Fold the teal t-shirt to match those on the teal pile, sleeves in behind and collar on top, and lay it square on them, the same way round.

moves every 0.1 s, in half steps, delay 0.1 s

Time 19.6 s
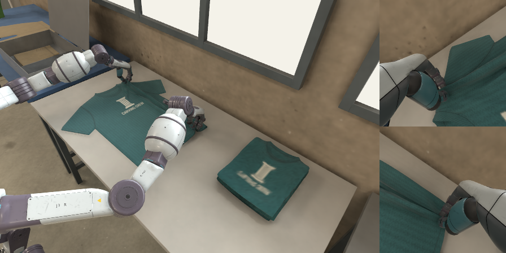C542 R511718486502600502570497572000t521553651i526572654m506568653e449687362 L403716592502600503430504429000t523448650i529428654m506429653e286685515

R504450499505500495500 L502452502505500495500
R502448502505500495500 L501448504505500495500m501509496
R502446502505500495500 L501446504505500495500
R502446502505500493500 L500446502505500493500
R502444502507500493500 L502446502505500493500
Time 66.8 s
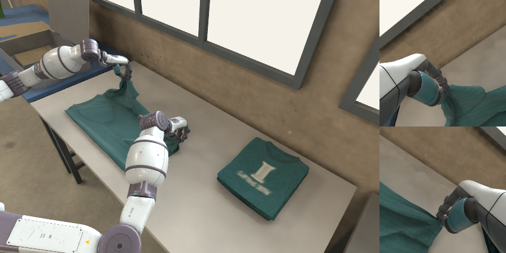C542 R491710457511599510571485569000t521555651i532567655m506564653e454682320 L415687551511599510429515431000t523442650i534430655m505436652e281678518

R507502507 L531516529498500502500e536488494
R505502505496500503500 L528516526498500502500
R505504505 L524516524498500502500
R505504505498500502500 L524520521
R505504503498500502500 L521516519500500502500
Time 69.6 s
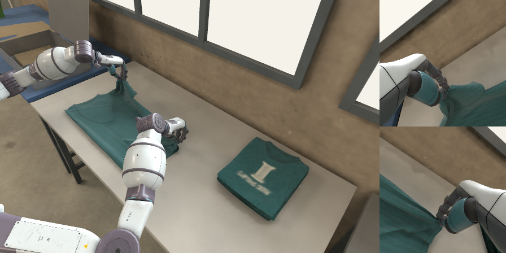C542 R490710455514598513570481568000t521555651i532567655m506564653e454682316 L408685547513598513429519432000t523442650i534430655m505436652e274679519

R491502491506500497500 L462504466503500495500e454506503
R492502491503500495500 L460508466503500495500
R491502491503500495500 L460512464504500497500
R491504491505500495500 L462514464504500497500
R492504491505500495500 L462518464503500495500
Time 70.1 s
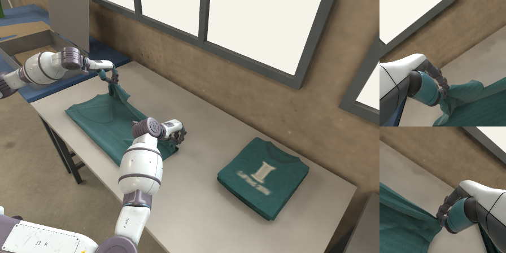C542 R488710453518597517569475568000t521555651i532567655m506564653e453683311 L397686538517597518430525433000t523442650i534430655m505436652e261682519

R491504491505500495500 L464520465
R491504491505502495500 L465522469502500498500
R490506489503500495500 L467524469502500498500e459508494
R490508489503500495500 L469530469502500498500e459508494
R491508491505500495500 L469532473502500498500
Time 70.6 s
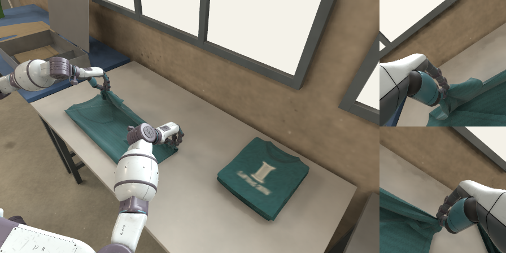C542 R485711451522595522568469566000t521555651i532567655m506564653e452684307 L388692529521596520431529433000t523442650i534430655m505436652e250686518

R491512491506500497500 L472536474502502500500
R492512491503500495500 L474534476502500500500
R492510491503500495500 L478534475502500498500
R493510493504500497500 L478534479502500498500
R493510493504500497500 L481534483
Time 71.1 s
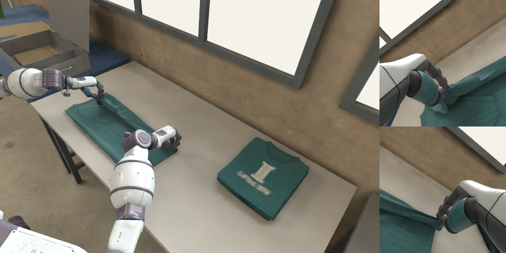C542 R483714448526593525567464565000t521555651i532567655m506564653e450685302 L381700522523595523432532434000t523442650i534430655m505436652e241690516

R493512493 L483532482502500500500
R495512493502500498500 L485530484
R497512494 L486528486502500498500e477506494
R497510494502500498500 L488528488
R495510497 L488528490
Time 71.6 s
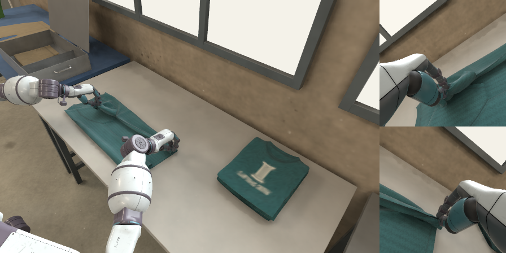C542 R482716447528592527566461564000t521555651i532567655m506564653e449686299 L376709517524594524432534435000t523442650i534430655m505436652e234694513

R495510497502500498500 L491526491
R497508496 L493522493502500500500
L495512495
R500502500
L500502500
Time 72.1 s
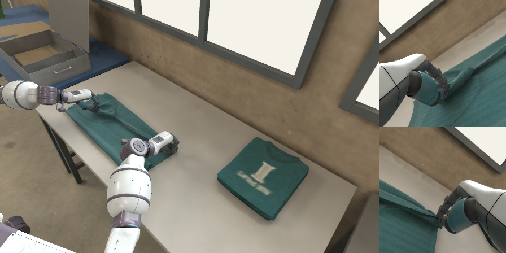C542 R481718446529591528566459564000t521555651i532567655m506564653e449687298 L374714515525594525433535435000t523442650i534430655m505436652e231696512

hold
hold
hold
L500498500
hold
hold
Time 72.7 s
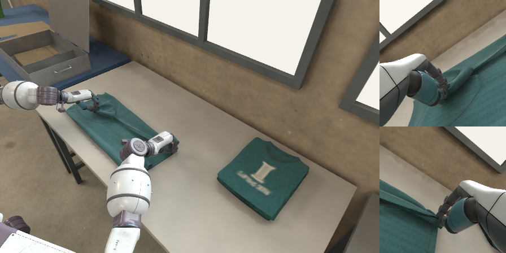C542 R481718446529591528566460564000t521555651i532567655m506564653e449687298 L374715515525594525433535435000t523442650i534430655m505436652e231696512

hold
R498500498m501490495 L498500498
R497500496t503522490i497482492m501493496 L497500496t501481491i495520492m501505498
R497500496t501504498i497495497m500502499 L497500496t499500499i496508497m501497501
R497498496t500494502i498500500m500504501 L497498496t498510502i496502499m500495502
R495498497t500489502i498505500m500508501 L495498497t499515503i497498499m500491502
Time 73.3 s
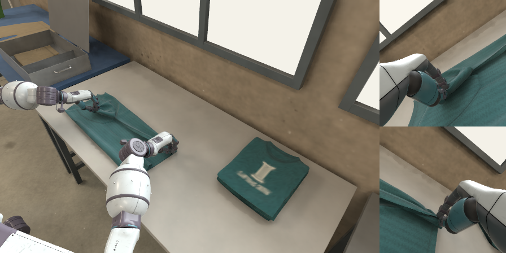C542 R480718445529591528566459564000t521554651i531568655m506565653e449687297 L373714515525594525433535435000t522444651i532429655m506435653e231696512

R495500497i499502500m500505501 Lt499512503i498500500m500495502
R497500496t501490501i499506500m500506501 L498500498t500510501i499496500m500494500
R497500496t500497500i500502500m500501500 L497500496t500503500i500498500m500498500
R497498496t500497500i500504500m500503500 L495500497t500503500i501495500m500496500
R497498496t500500499i500501500m500501500 L495498497t501500500i501498500m500499500
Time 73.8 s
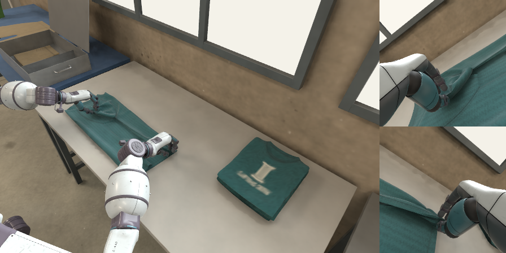C542 R479718444529591528566459564011t521542653i530573655m506573655e448686296 L372714514525594525433535435012t521459653i529427654m506426654e230696512

R497498496t500496500i500504500m500505500 L497498496t500503500i500496500m500496500
R495500497t500499500i500501500m500502500 L497500496t500501500i500499500m500499500
R495500497t500496500i500504500m500504500 L497500496t500504500i500496500m500496500
Rt500498500i500502500m500501500 L497498496t500501500i500499500m500499500
R497498496t500495500i500505500m500505500 L497498496t500505500i500495500m500496500
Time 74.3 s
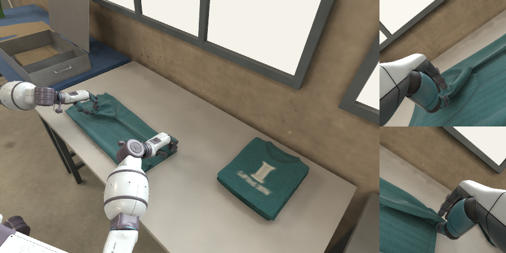C542 R478718443529591528566459564018t521539653i530577654m506577655e448686295 L371714513525594525433535435019t521462653i530422654m506422654e229696512

R497498496t500498500i500502500m500501500 L495500497t500501500i500499500m500499500
R495498497t500496500i500504500m500504500 L495500497t500504500i500496500m500496500
Rt500499500i500501500m500501500 Lt500501500i500499500m500499500
R498500498t500495500i500505500m500505500 L498498498t500505500i500496500m500496500
R497500496t500493500i500507500m500507500 L495498497t500507500i500493500m500493500
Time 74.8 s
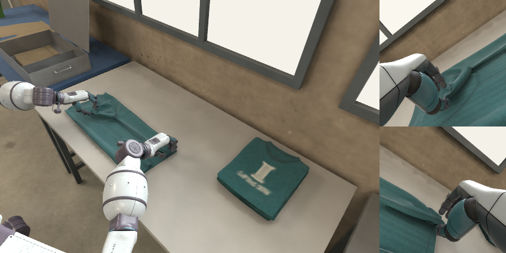C542 R478718443529591528566459564026t521535653i530581655m506581655e448686295 L371714512525594525433535435026t521465653i530419654m506419654e229695511

R495498495t501490500i500510500m500510500 L490498489t500510500i500490500m500490500
R493494493t501491500i500509500m500509500 L483496484t500509500i500491500m500491500
R491488491 L481490483e484486501
R491482493t500497500 L483482484
R495474495 L488472486
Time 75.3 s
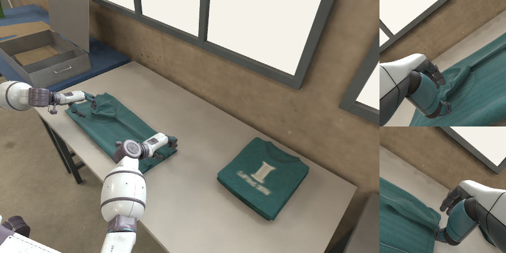C542 R476716441529591528565459564049t522524653i530593655m506593655e448685293 L367712509525594525433535435049t521477653i530407654m506407654e226694511

R497466494 L490466489
R497456496e504480501 L493456495
R498448498e506476501 L497448496
R500446500 L500444498
R500452500 L500452498
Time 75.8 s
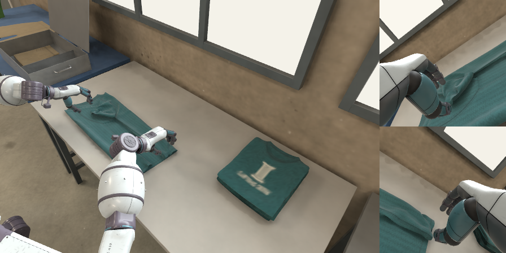C542 R475705440529591528566459564050t521523653i530593655m506593655e449680293 L365701507525594525433535435049t521477653i530407654m506407654e227690513

R500470500 L500470500
hold
R500500500
hold
L500500500
hold
L502500502498504500500
L507500507498508502500
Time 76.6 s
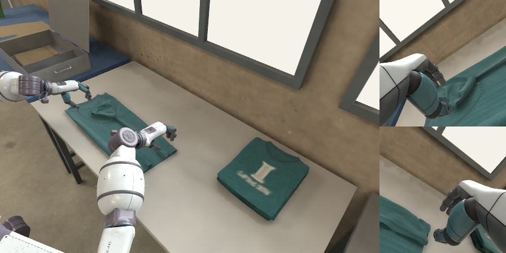C542 R475699440529591528566459564050t521523653i530593655m506593655e449678293 L365696507525594525433535435050t521477653i530407654m506407654e229688514

L510500511497512505500e494486501
L512500514497516505500
L515502516497518507500
L515502518497520507500
L517502518495522507500
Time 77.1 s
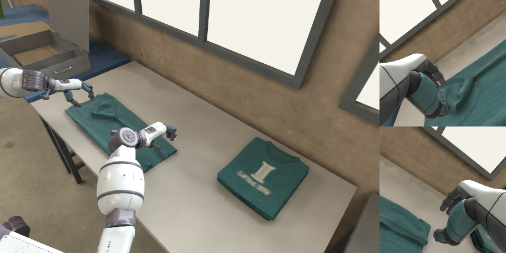C542 R475699440529591528566459564050t521523653i530593655m506593655e449678293 L368696509523595520424531443050t521477653i530407654m506407655e228685514

L519504519495524507500
L522508521495526509500
L522510523493526509500
L524510523493526509500
L524510523495528509500
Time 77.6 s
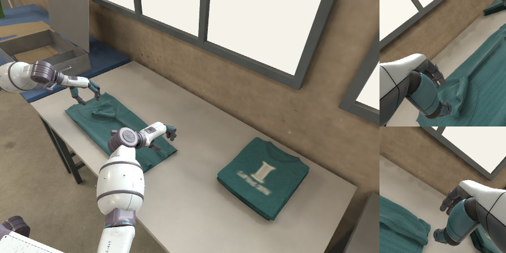C542 R475699440529591528566459564050t521523653i530593655m506593655e449678293 L373698514519598511411521460050t521477653i530407654m506407655e230683515

L524512523495528509500
L524512523493528509500
L526514522494528511500e540494510
L526516522498526511500e542492509
L528520524499526508500
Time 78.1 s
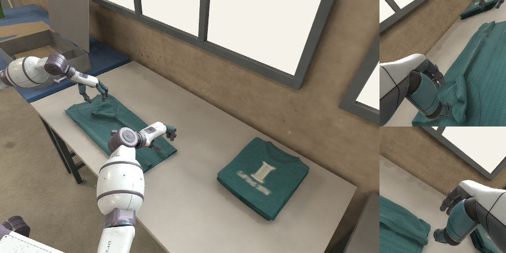C542 R475699440529591528566459564050t521523653i530593655m506593655e449678293 L379701520511599502402511484050t521477653i530407654m506407654e238683517

L528524526499526508500
L526530522499524508500
L521532519499522508500
L516532512501520506500
L511532506501516506500
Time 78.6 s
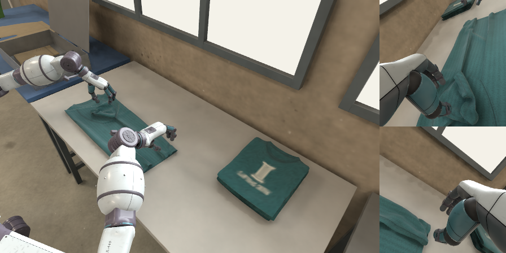C542 R475700440529591528566459564050t521523653i530593655m506593655e449678293 L386708526503600500400503507050t521477653i530407654m506407655e250684518

L506536501501510504500
L504540497500506502500
L501534494
L500516490
L497504484
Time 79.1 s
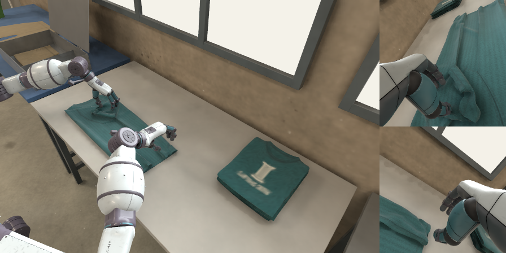C542 R475700440529591528566459564050t521523653i530593655m506593655e449678293 L388717526500600500401500517050t521477653i530407654m506407654e254688517

L497500480
L496502476
L498502476
L498502474e490498500
L498500472e494494501
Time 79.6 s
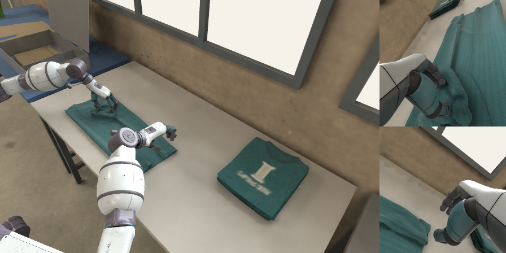C542 R475699440529591528566459564050t521523653i530593655m506593655e449678293 L387718520500600500401500516050t521477653i530407654m506407655e252689517

L495500468
L495500466
L495500466
L497500466
L496500464
